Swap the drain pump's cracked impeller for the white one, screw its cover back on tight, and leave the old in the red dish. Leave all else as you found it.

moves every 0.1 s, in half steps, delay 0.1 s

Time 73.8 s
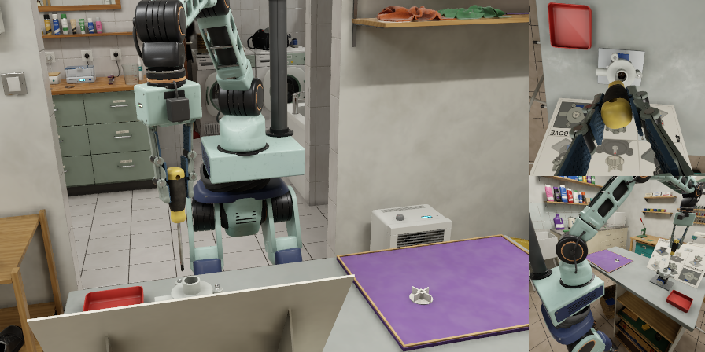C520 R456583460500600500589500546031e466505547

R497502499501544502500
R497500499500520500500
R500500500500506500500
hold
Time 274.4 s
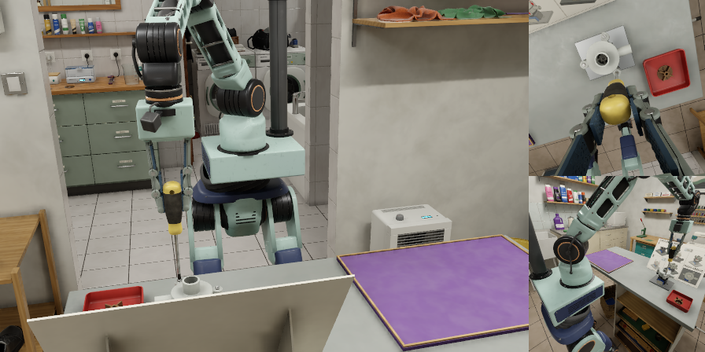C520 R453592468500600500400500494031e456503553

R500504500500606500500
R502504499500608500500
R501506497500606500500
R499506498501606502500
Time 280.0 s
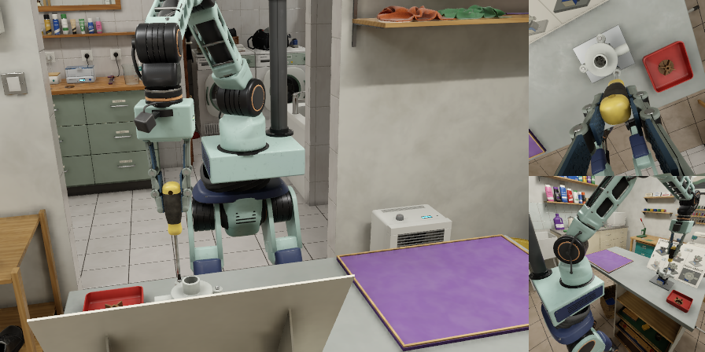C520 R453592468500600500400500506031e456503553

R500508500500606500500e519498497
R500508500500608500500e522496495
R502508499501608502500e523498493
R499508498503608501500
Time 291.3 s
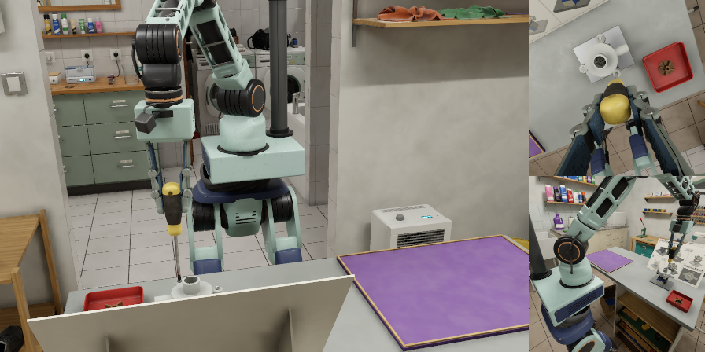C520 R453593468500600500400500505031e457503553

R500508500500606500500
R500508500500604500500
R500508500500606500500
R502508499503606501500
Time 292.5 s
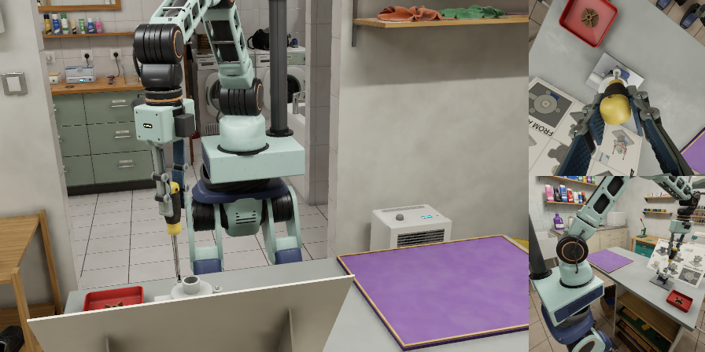C520 R453592467500600499552500585031e468501551

R500508500502560499500
R501508502500558500500
R501508502500558500500
R500508500502560499500
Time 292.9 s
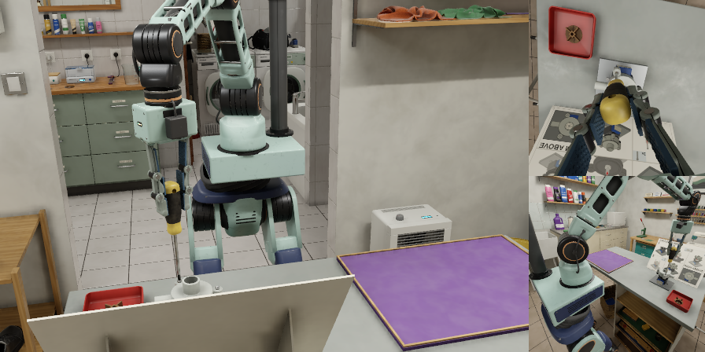C520 R453592467500600499582500557031e471501551

R500508500502556499500
R500506500502534499500
R500502500500510500500
R500500500500500500500
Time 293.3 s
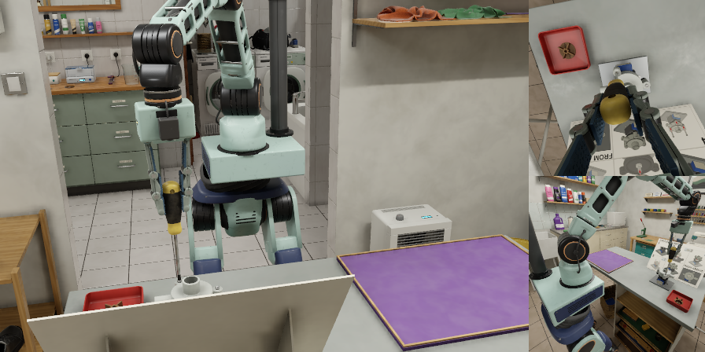C520 R453592467500600499595500531031e473501550

R501498502500496500500
R501496502500494500500
R500492500502486499500
R500494500502452499500
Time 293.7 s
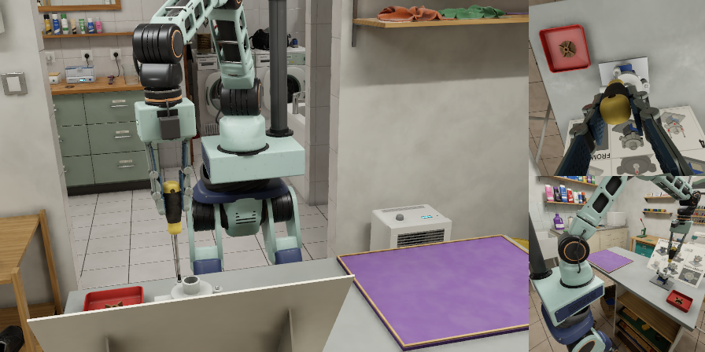C520 R453592467500600499594500535031e473501551

R500498500500418500500
R500500500500400500500
R500498500500398500500e476500506
R500500500499398498500
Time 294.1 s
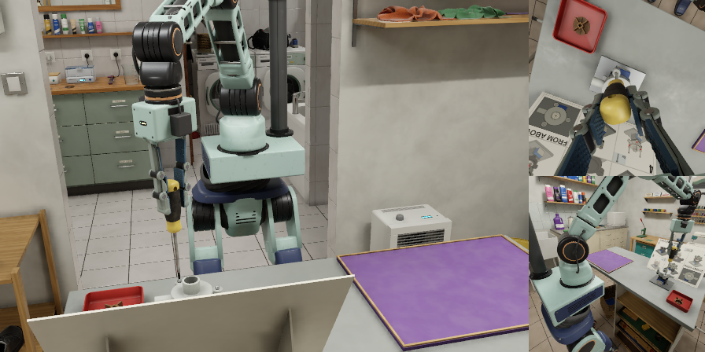C520 R453592467500600500555500583031e470501551

R498498501499398498500
R500498500499398498500
R500500500500398500500
R500500500500398500500
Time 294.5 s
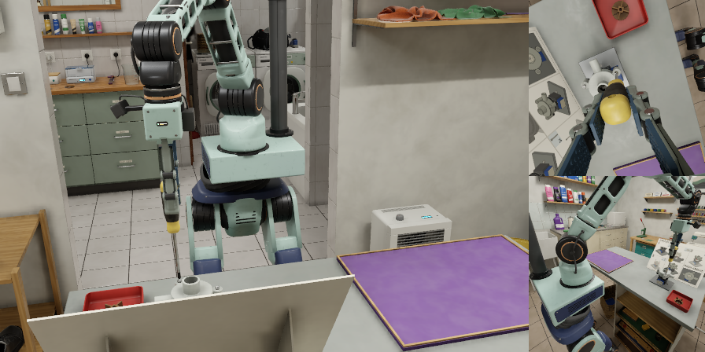C520 R453591467501600500482500598031e466501552

R501500502500398500500
R501500502500398500500
R500500500500398500500e474504502
R500500500500396500500
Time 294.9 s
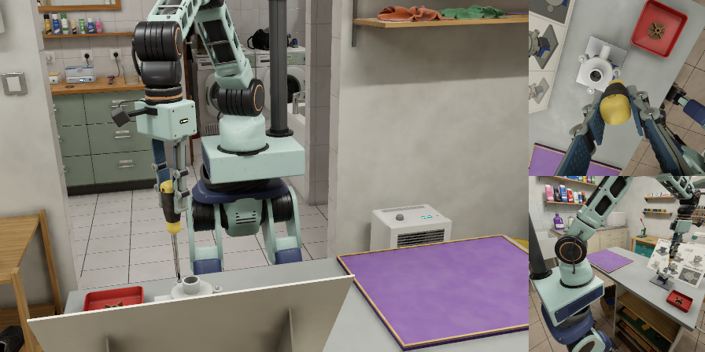C520 R453591468500600500418500557031e462502552

R498500501500396500500
R500500500500398500500
R500500500500398500500
R500500500500398500500
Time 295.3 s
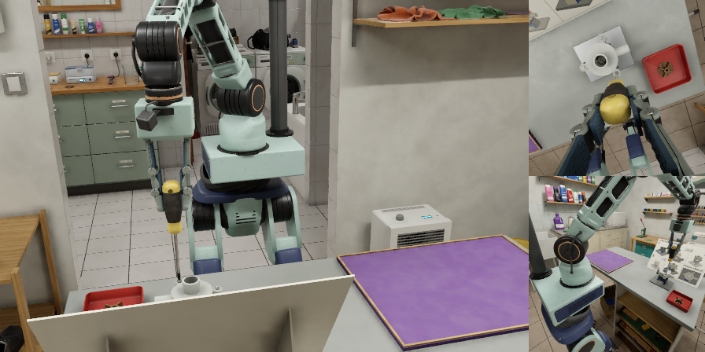C520 R453592467500600500402500483031e457502553

R498500501500398500500
R498500501500398500500e471510501
R500500500500398500500
R499498498500398500500
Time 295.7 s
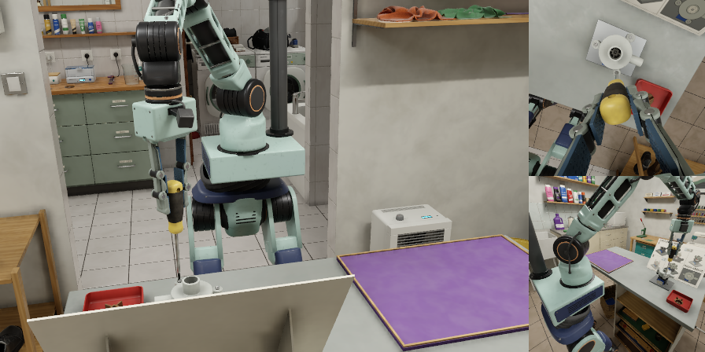C520 R453592468500600500442500418031e452504554

R502498499500398500500
R500500500500398500500
R500502500500404500500
R500508500500440500500
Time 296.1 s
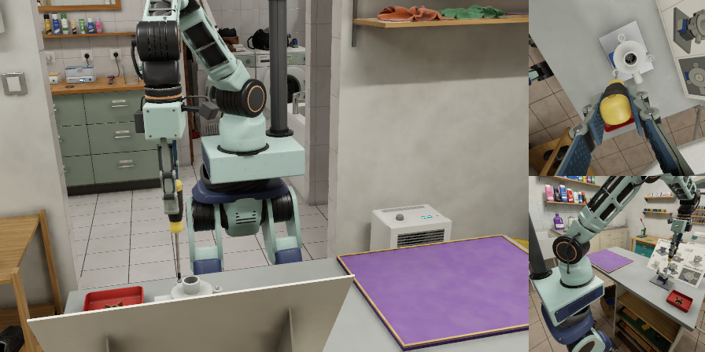C520 R453592467500600500516500401031e447506554

R500512500500480500500
R500508500
R500506500
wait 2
R500506500500526500500e499502498
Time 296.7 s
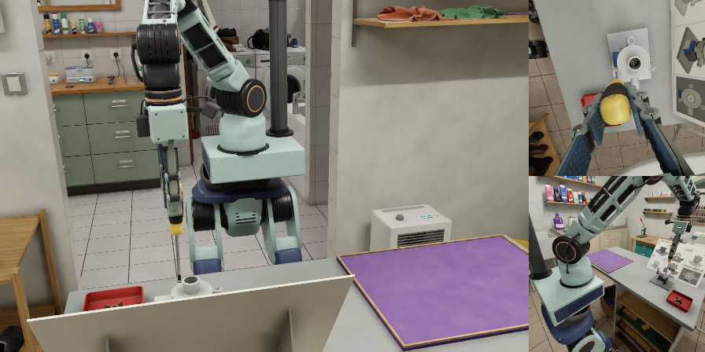C520 R453593467500600499533500406031e445507554

R500506500500550500500
R500506500500560500500
R500506500500560500500
R499506498500548500500
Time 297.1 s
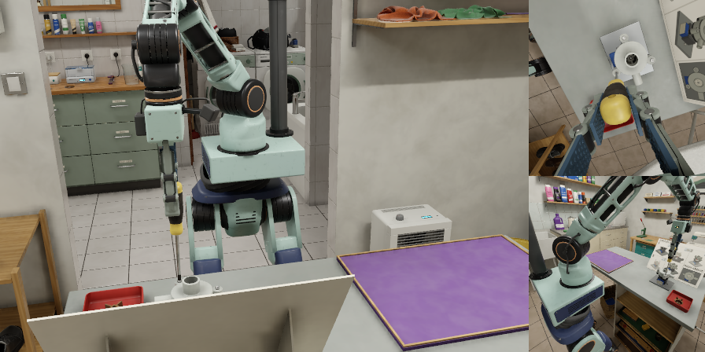C520 R453593468500600499507499400031e446506554

R499506498500532500500
R499500498500498500500
R500500500
hold
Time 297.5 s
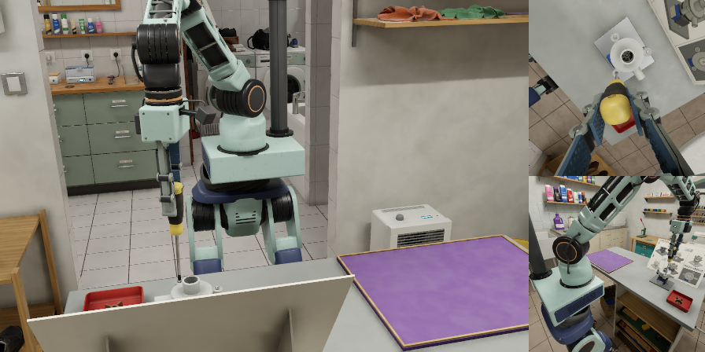C520 R453593467500600500490500401031e448506553

hold
hold
R500488500
R501476497500492500500
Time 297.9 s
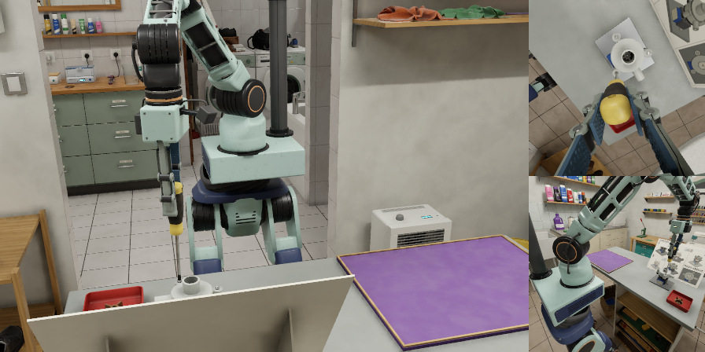C520 R453593467500600500491500400031e448506554

R503462485500462500500
R507456470500432500500
R512466453500414500500
R517482444500406500500
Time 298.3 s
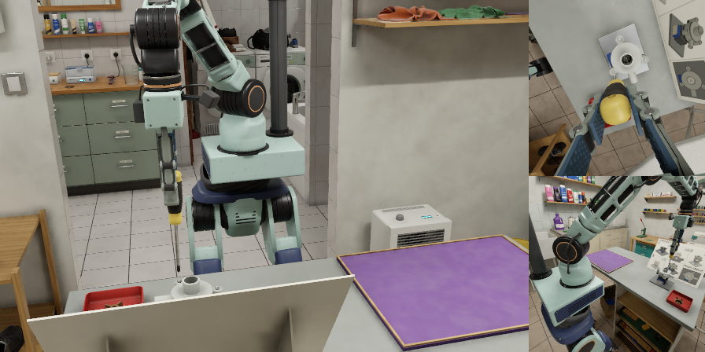C520 R453585464500600500519500402031e448508552

R517494442500406500500
R516498443500412500500
R512504458500434500500
R508508476498458501500
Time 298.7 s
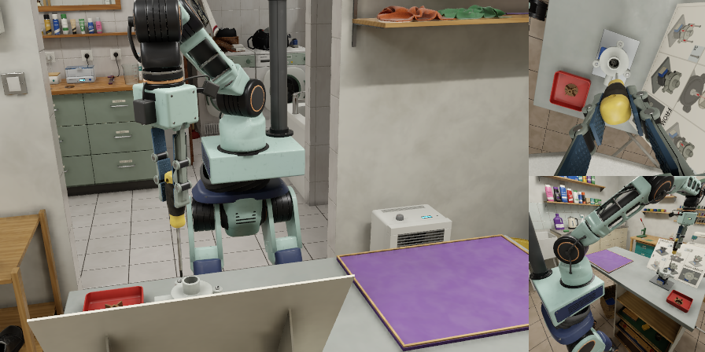C520 R457583452500600501577500437031e450519539

R503504489498480501500
hold
hold
R500500500500500500500
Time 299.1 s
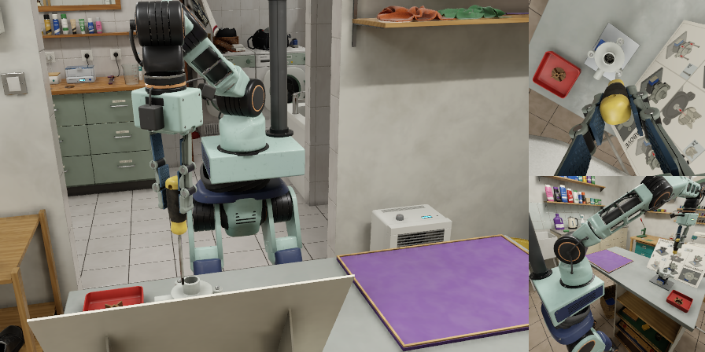C520 R458584448500600500588500453031e452523535

R499500498
R499506494
R498512492
R498522487
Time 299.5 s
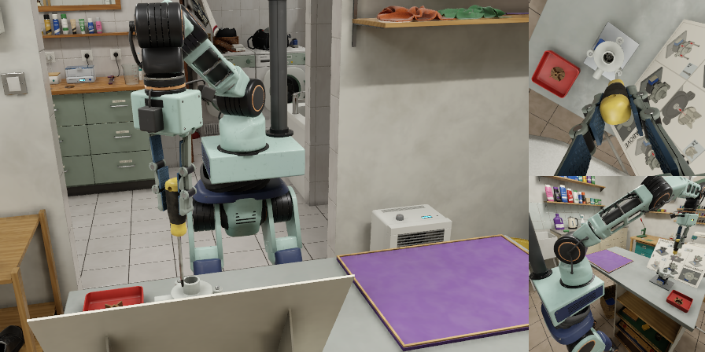C520 R458585448500600500588500453031e452524535

R498530487
R498530492
R499522498
R500512500
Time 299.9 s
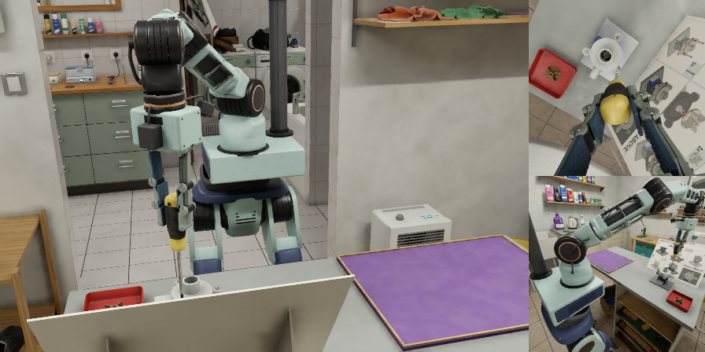C520 R457591446500600501588500453031e452527533

R500510500499506498500
R500506500500542500500e495500503
R500506500500584500500
R500508500500602500500
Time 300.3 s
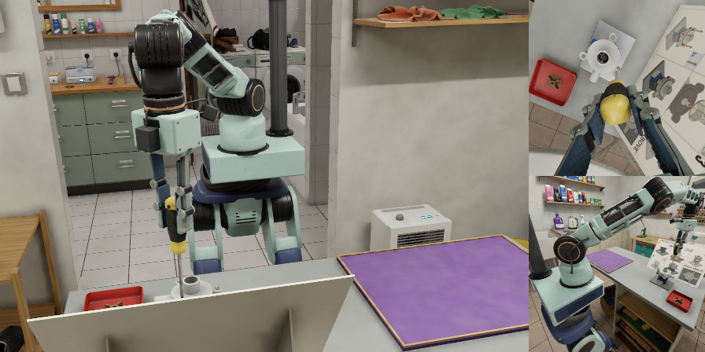C520 R457591446500600500576500435031e451527533

R500508500500606500500
R502508499500606500500
R502508499500604500500
R501508497500606500500
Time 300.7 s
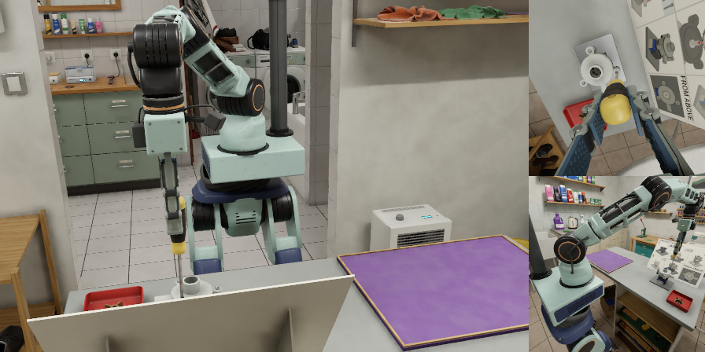C520 R457591446500600500507500400031e453524534

R501508497500606500500
R501508497500606500500e509496500
R502508499498606501500e507494501
R502508499498606501500e509492500
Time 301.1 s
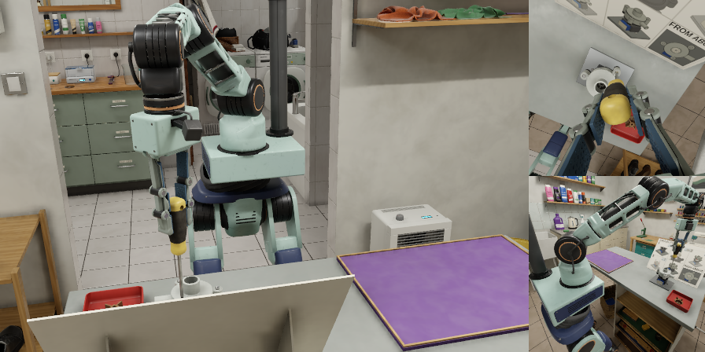C520 R457592446500600500434500425031e456523534

R501506497500606500500e513492500
R501506497500604500500
R501506497500604500500
R502506499499606503500
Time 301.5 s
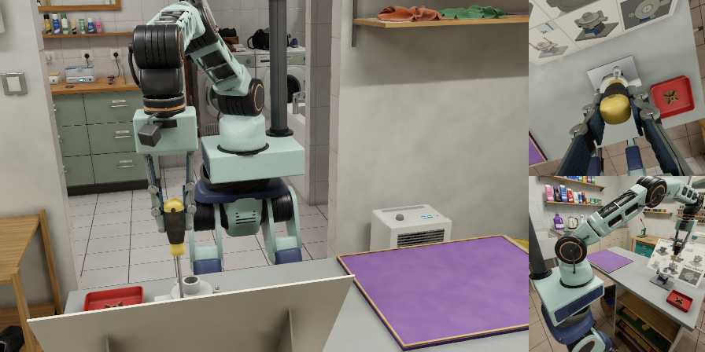C520 R457592446500600500400500495031e459522534

R501506497499606503500
R501506497500606500500
R499506498500604500500
R501506497499606503500
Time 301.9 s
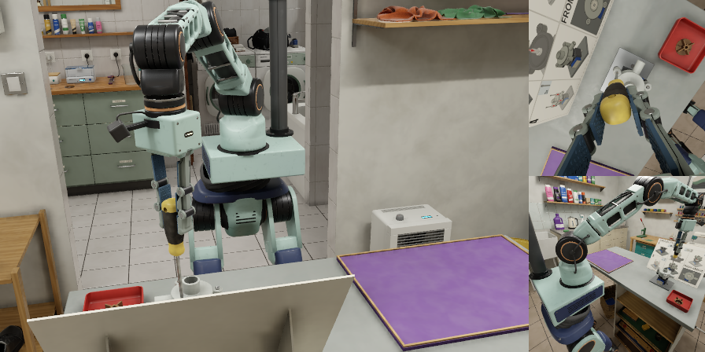C520 R458592446501600500426500568031e462521533

R501506497499606503500e511498499
R499506498500606500500
R499506498500606500500
R499506498499606503500
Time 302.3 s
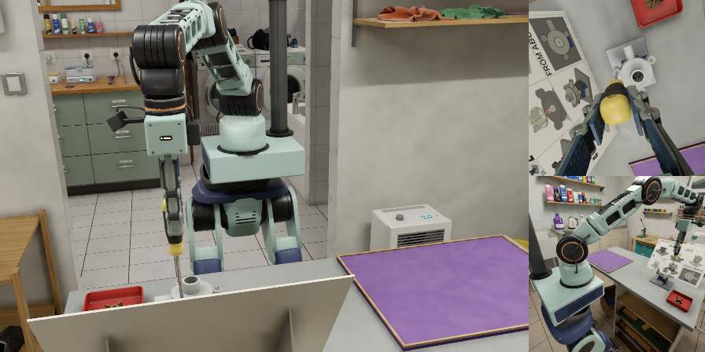C520 R458592446501600500497500600031e465521533

R501506497499606503500
R499506498501606502500
R499506498500598500500
R499506498499562503500
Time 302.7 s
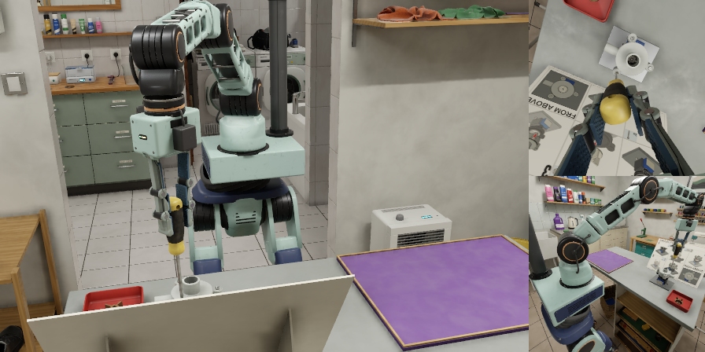C520 R458592446501600500568499573031e468521532

hold
hold
R499506498500500500500
hold
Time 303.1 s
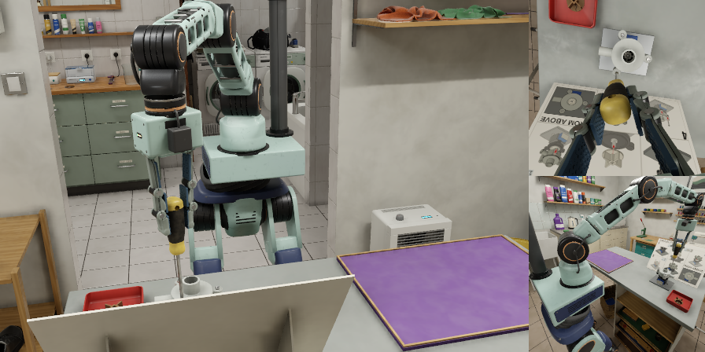C520 R458592446500600500580500559031e470520532

hold
R499498498500490500500
R497492499500476500500
R498492501498444501500
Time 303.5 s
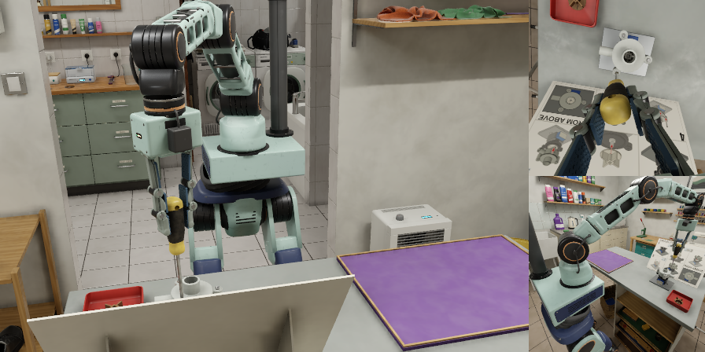C520 R458591446501600501577499564031e469521532

R501494502498414501500
R503498501500400500500
R501500497500398500500e481506498
R500500500500398500500
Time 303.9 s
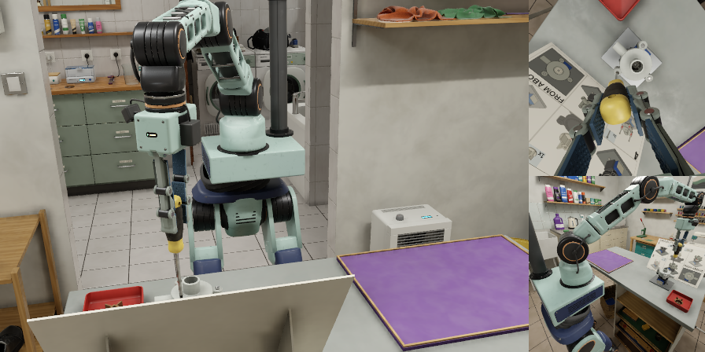C520 R458591446500600500523500597031e468520533

R499498503502398499500
R501498502502398499500
R500500500500398500500
R500500500500398500500
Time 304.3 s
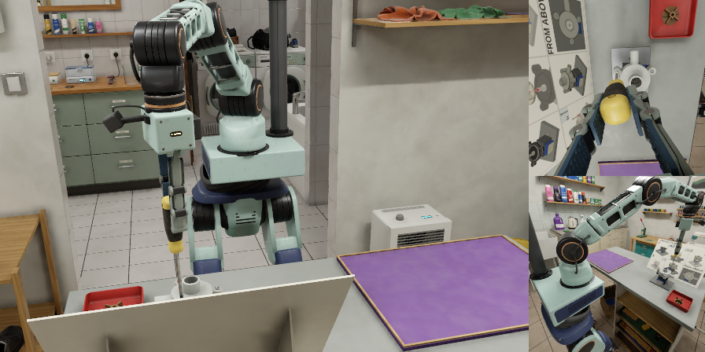C520 R458590446500600500448500586031e464521533

R500500500500398500500
R500500500500398500500
R500500500500400500500
R501500502500398500500e480504501
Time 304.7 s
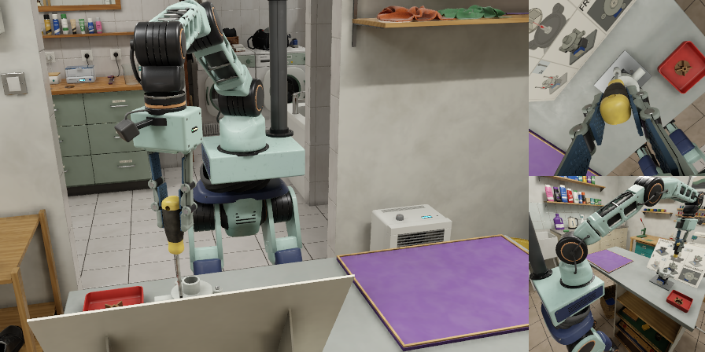C520 R458590446500600500403500525031e462521534

R500500500500396500500
R498498501500396500500
R500498500500398500500
R500500500500398500500
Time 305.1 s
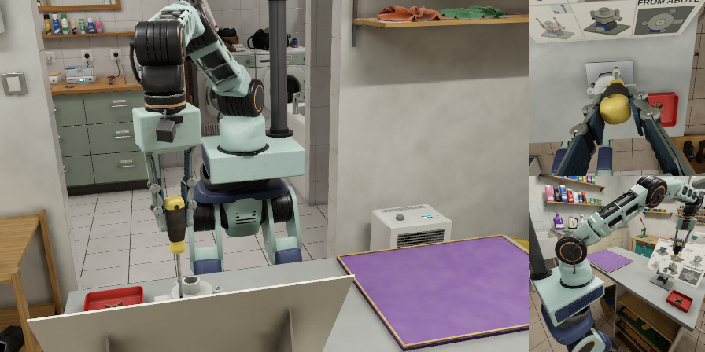C520 R458590446500600500414499450031e458522534

R497500499500396500500
R500500500502398499500
R502500499500398500500
R500500500500398500500
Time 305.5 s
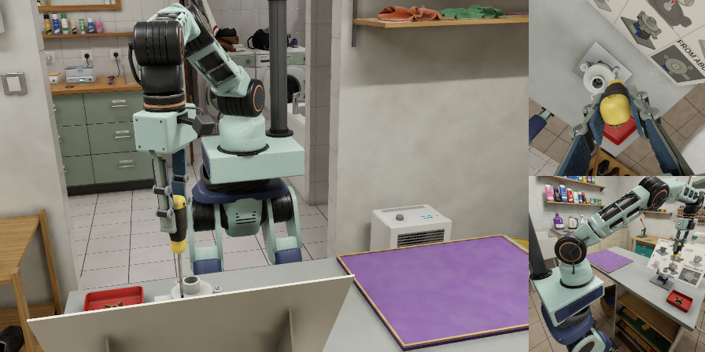C520 R457590446500600500474500404031e456523534

R498498501500398500500
R500500500500398500500e481510498
R500502500500406500500
R500506500500442500500
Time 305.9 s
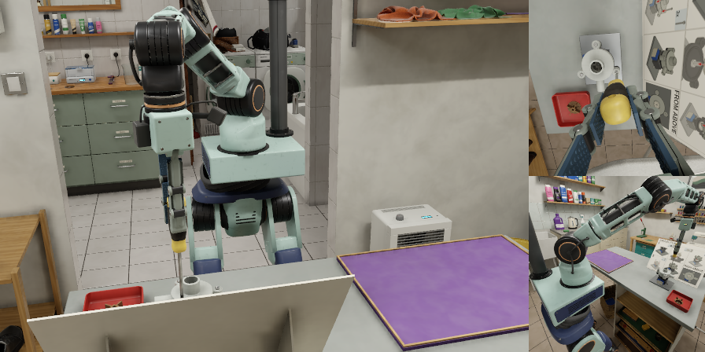C520 R457591446500600500549500413031e453525533

R500512500499486498500
R500510500500540500500
R500504500500584500500
R502504499500604500500
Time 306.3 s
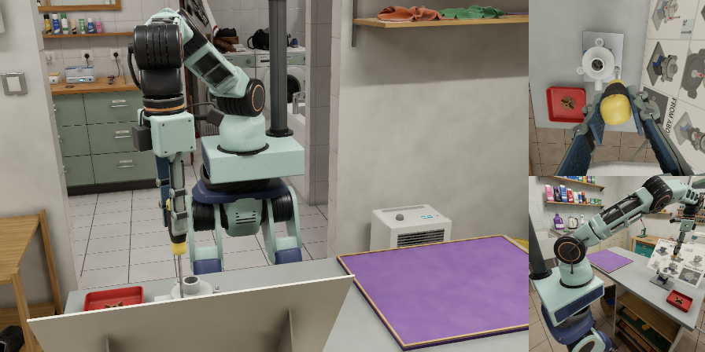C520 R457592446500600500544500410031e452526533

R502504499500606500500
R502504499500606500500
R502504499500608500500
R502504499500606500500
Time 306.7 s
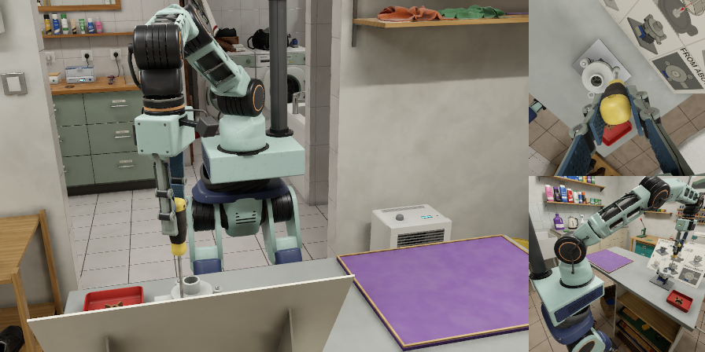C520 R457592446500600500467500406031e455523534

R502504499500606500500
R502504499500606500500e509496500
R502504499500606500500
R501504497500606500500
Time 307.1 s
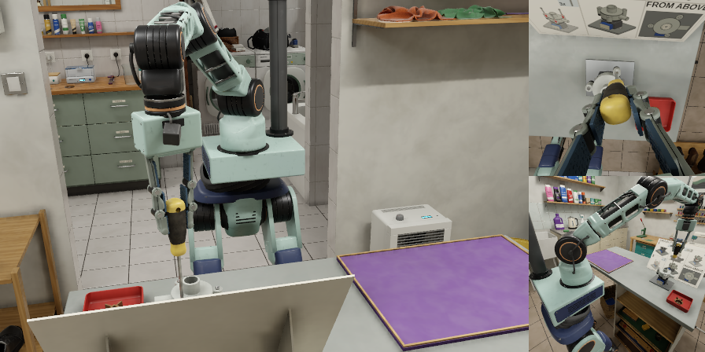C520 R457592446500600500410500457031e458522534

R501504497500608500500
R502504499498606501500
R502504499498606501500
R501504497500608500500
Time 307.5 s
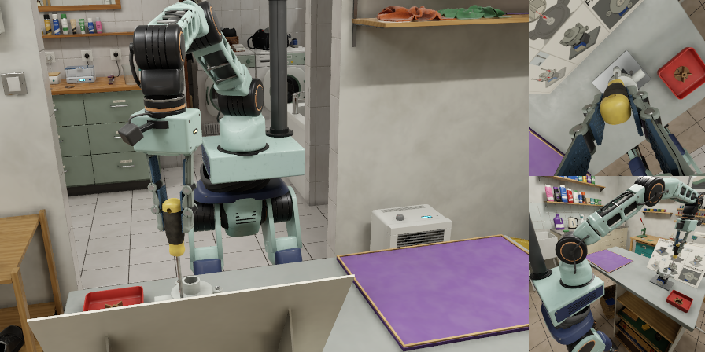C520 R458592446500600500406500535031e461521534

R500504496500606500500
R501506497501606502500e511500499
R501506497499606503500
R499506498498606501500
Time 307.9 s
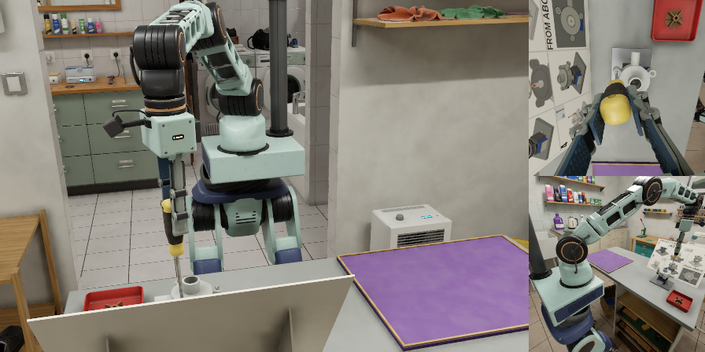C520 R458592446500600500460500592031e464521533

R499506498500606500500
R499506498500606500500
R501506497501606502500
R501506497499606503500
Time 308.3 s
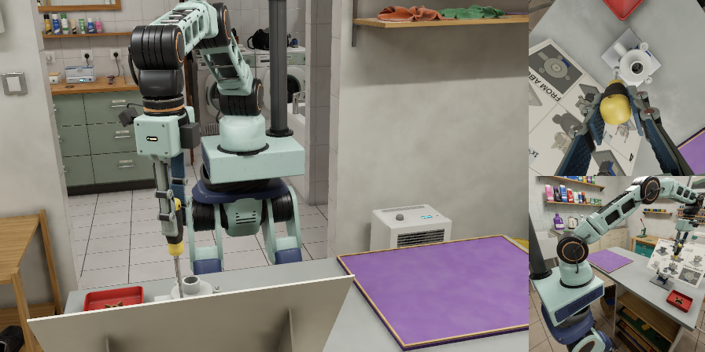C520 R458592446501600500537499593031e467521533

R499506498501598502500
R499506498500562500500
hold
R500506500499504503500
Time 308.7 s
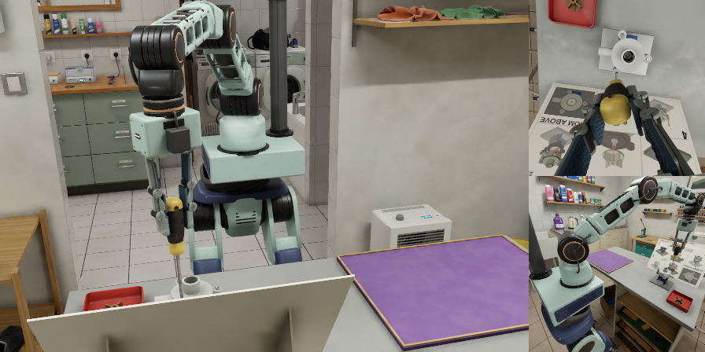C520 R458592446501600500581499558031e470521532

hold
hold
R497498499500490500500
R497492499500476500500
